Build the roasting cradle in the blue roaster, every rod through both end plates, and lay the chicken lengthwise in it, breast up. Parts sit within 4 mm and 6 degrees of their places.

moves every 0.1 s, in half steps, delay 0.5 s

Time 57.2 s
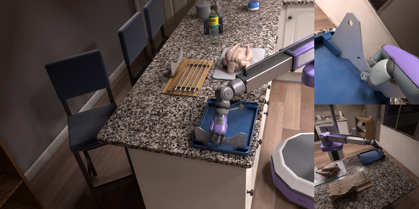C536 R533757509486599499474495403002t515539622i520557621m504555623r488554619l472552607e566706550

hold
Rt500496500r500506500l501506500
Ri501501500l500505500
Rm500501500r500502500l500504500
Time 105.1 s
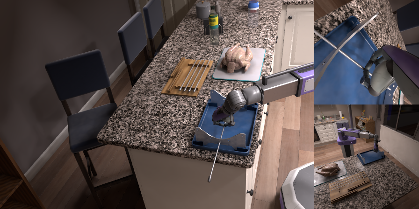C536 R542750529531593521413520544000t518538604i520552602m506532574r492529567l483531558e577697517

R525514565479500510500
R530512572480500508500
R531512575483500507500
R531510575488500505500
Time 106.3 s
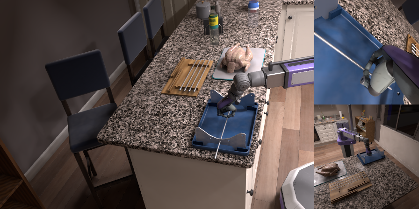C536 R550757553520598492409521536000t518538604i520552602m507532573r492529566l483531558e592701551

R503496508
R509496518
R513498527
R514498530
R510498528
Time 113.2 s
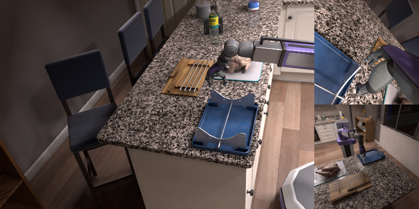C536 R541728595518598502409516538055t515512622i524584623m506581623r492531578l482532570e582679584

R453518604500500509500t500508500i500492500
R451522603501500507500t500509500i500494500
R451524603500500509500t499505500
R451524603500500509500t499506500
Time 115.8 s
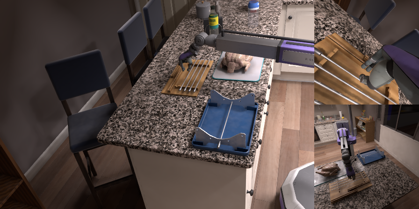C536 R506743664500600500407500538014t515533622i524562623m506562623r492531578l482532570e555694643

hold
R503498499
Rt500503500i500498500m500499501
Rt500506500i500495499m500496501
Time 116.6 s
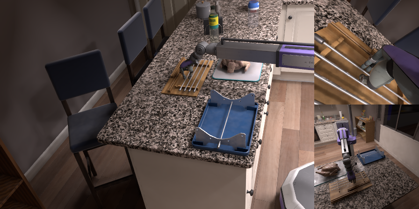C536 R506757664500600500407500538014t515533622i524562623m506562623r492531578l482532570e555706644

Rt500505498i499499500m500498499
Rt501508496i499497499m500497497r500499496l501500497
Rm500497498l502499496
Rr500499496
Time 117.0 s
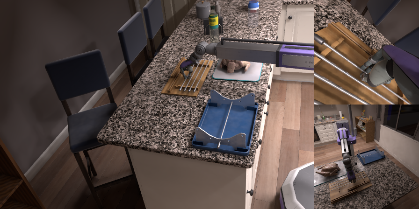C536 R506757664500600500407500538004t515538623i524557622m506557623r492531578l482532570e555706644

Rt501507498r500499496l501499496
Rm499496498r500499496
Rr500499496l501500497
hold
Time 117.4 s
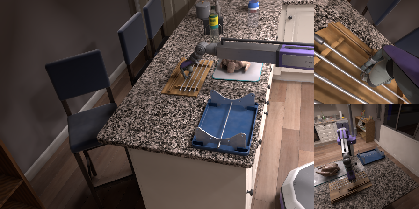C536 R506757664500600500407500538002t515539622i524556622m507556623r492531576l482532568e555706644

Rr500500497l501500498
hold
hold
R504480500r499500498
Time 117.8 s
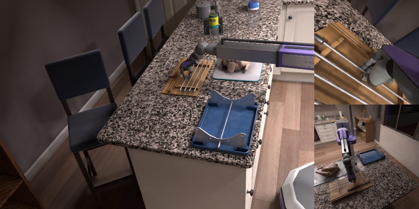C536 R506757664500600500407500538002t515539622i524556621m506556623r492529571l483531563e555706644

R504462500
R503446499
R502438501
R502424501
R503414499
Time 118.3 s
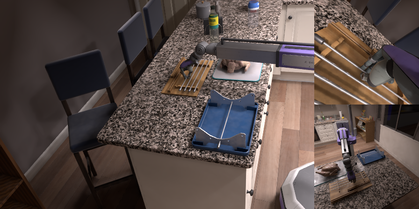C536 R506757664500600500407500538002t515539622i524556621m506556623r492529569l483531561e555706644

R504404484
R506408463501500503500
R510426429502500505500
R514450404503500508500
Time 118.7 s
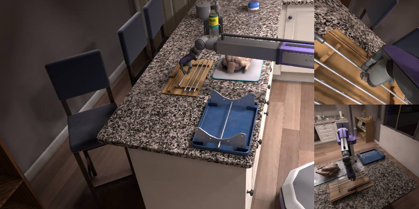C536 R506748664500600500407500538002t515539622i524556621m506556623r492529569l483530561e555699643

R514470386503498508500
R515480384503500508500
R515484384503500508500
R515484384503500508500
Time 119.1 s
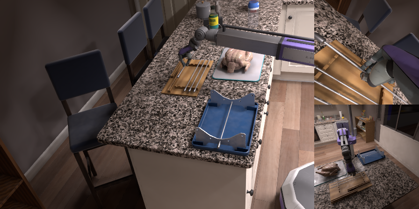C536 R506730659499600501407499538002t515539622i524556621m506556623r492529569l483530561e556684641

R515482384503498508500
R514482381503498508500
R516482382503500508500
R515484384503500508500
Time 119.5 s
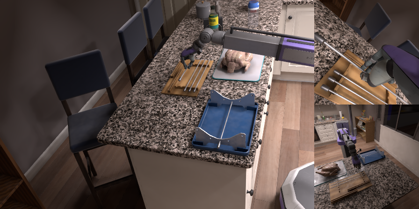C536 R508725638493600503408493538002t515539622i524556621m506556623r492529569l483530561e561680622

R515486384503500508500
R514488381503498508500
R514490381502498510500t500507498m500497499
R516492382502500510500
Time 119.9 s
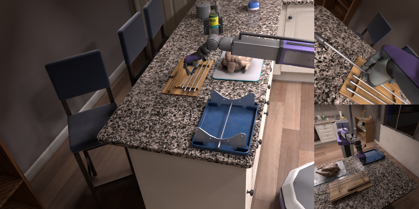C536 R511722615488599505408487537002t515539622i524556621m506556623r492529569l483530561e567680601

R516494382503500508500
R514494381503500508500
R513498383503498508500
R515500384503498508500
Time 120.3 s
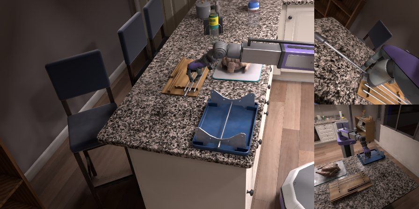C536 R513720589482598508409480536002t515539622i524556621m506556623r492529569l483530561e574680575

R516502382503498508500
R515500384503500508500
R514500381503500508500
R513502383503500508500
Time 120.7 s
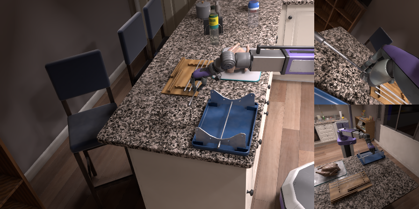C536 R515719569477597509410475536002t515539622i524556621m506556623r492529569l483530561e578681560

R513504383503500508500
R515504384503498508500
R514502386503498508500
R514500395503498508500
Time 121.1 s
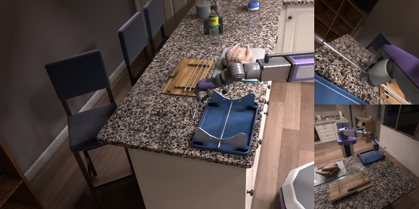C536 R518720543471595512412468535002t515539623i524556621m506556623r492529569l483530561e584684536

R510500415501500507500
R508500441502500505500
R504500471
hold
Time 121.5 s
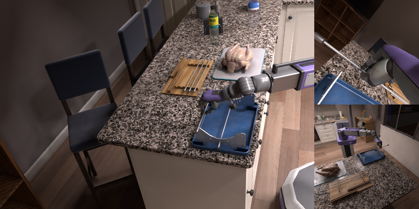C536 R520721523466593514413463534002t515539623i524556621m506556623r492529569l483530561e586686521

hold
hold
hold
hold
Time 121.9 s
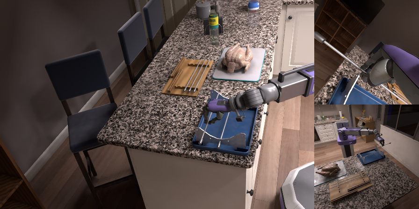C536 R522721508462591515415459533002t515539623i524556621m506556623r492529569l483530561e589689506

R503498504
hold
hold
hold
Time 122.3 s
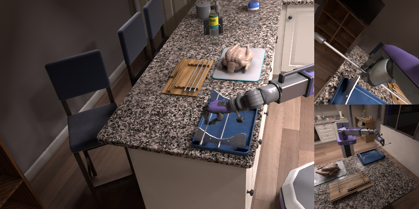C536 R522721507462591515415459533002t515539623i524556621m506556623r492529569l483530561e589689505

R494500486
R488502467
R477508441
R470510419
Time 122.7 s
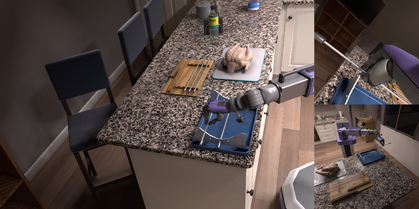C536 R522721508462591515415459533002t515539623i524556621m506556623r492529569l483530561e589689505

R462512404501500498500
R461514397
R459516396503500499500
R460516398
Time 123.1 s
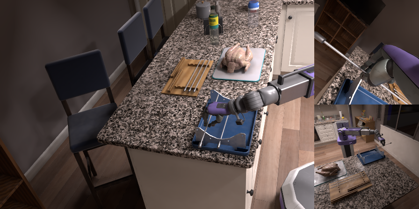C536 R519722502462591515415459533002t515539623i524556621m506556623r492529569l483530561e586690500

R459514396
R461514397500502500500
R462518399
R464526405
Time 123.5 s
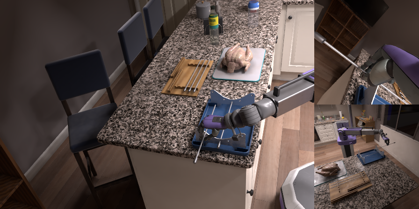C536 R512726482463591516415460533002t515539623i524556621m506556623r492529569l483530561e577692482

R472542427
R484558458502500501500
R497570489
R503572506500498500500
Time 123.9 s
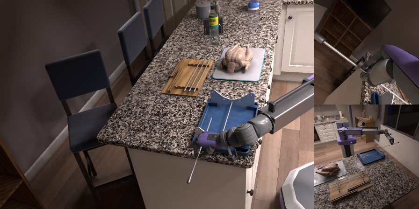C536 R504729462463591518415459534002t515539623i524556621m506556623r492529569l483530561e568695462

R506562514
R506548514
R504526509
hold
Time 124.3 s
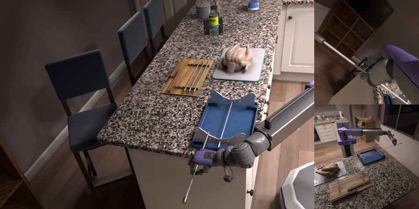C536 R500738452463591519415459533002t515539623i524556621m506556623r492529569l483530561e564701452

hold
hold
Rt501507497m499496498
hold
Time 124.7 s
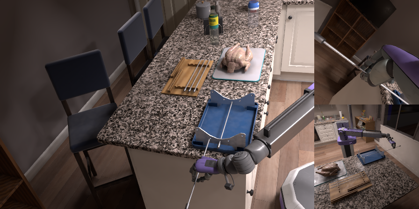C536 R501751454463591518415459533002t515539623i524556621m506556623r492529569l483530561e565714454

R504498505
R509498509
R511498514
R510498519
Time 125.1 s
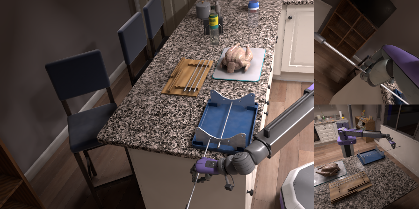C536 R501751454463591518415459533002t515539622i524556621m506556623r492529569l483530561e565714454

R508498515
hold
hold
hold
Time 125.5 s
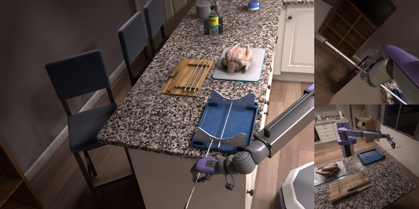C536 R501751455463591518415459533002t515539622i524556621m506556623r492529569l483530561e565714455

R497496496
R496496491
R496496491t499506498
hold
hold
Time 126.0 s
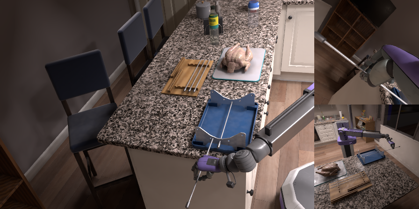C536 R502751457463591518415459533002t516539622i524556621m506556623r492529569l483530561e567714457

R502498501
hold
R498498504
R495498511
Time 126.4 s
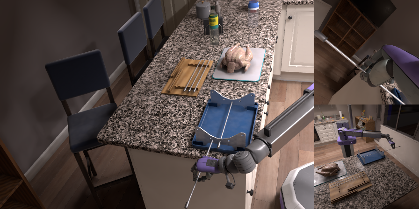C536 R502751455463591518415459533002t516539622i524556621m506556623r492529569l483530561e566714456

R494498512
R497498510
R503496508
R504496509
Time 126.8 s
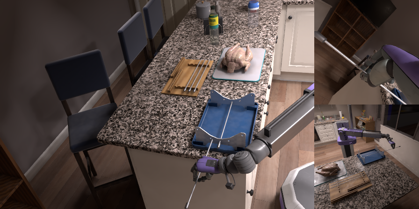C536 R502751455463591518415459533002t515539622i524556621m506556623r492529569l483530561e566714456

R504496509
R503498506
hold
Rt498507498m501497499
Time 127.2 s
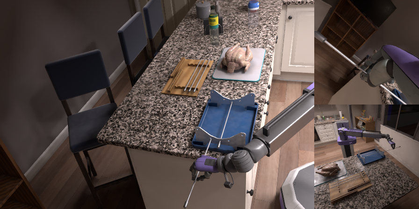C536 R500751457463591518415459533002t515539622i524556621m506556623r492529569l483530561e565714457

hold
R503496504
R510496519
R519498537500498500500
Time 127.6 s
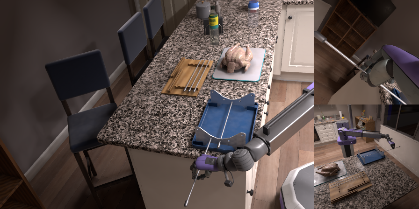C536 R501751458463591518415459533002t515539622i524556621m506556623r492529569l483530561e565714458

R530500560503498499500
R538502576506498497500
R542504589512498495500
R541506591515498492500
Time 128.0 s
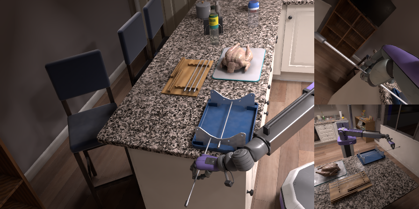C536 R501751458463591518415459533002t515539623i524556621m507556623r492529569l483530561e565714458

R538508592520500492500
R536510595520500492500t500507497
R537510593520500492500
R536508588521500490500
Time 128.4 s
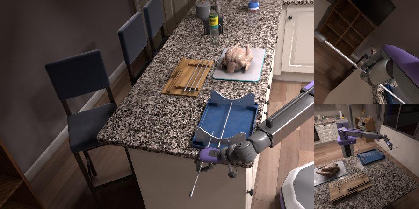C536 R507751470464591520414459531002t515539623i524556621m507556623r492529569l483530561e571714468

R527510566526502489500
R516512540531502489500
R507512517528502490500
R505510507521500490500
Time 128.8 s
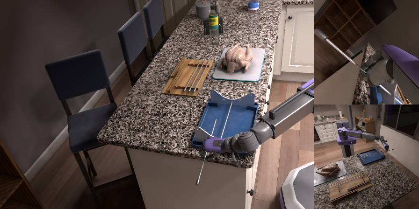C536 R514754489468590531412460525002t515539622i524556621m507556623r492529569l483530561e577716481

R502508501517500493500
R500506500517500493500
R499504497512500495500
Rt501505499m499497499
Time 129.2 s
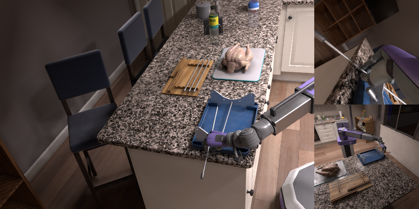C536 R519756500474585546409462518002t515539622i524556621m507556623r492529569l483530561e580718488

R502500501t500502500i500499500m500499500r500500499l500500501
Rt500500499i500501500m500501500r500500499l500500501
Rt500500499r499500500l501500500
Rt500499500i500501500m500501500r499500500l501500500
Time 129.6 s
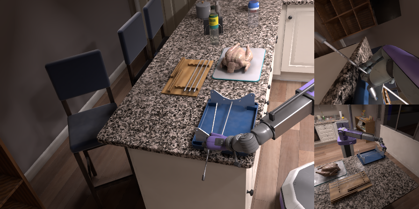C536 R519758501479579557407465514002t515539622i524556621m507556623r492529569l483530561e578721484

Rt500499500i500501500m500501500r500500499
Rt500497500i500504500m500503500r501500500
Rt500497500i500503500m500503500
Rt500496500i500504500m500505500r500501503l500501505
Ri500504501
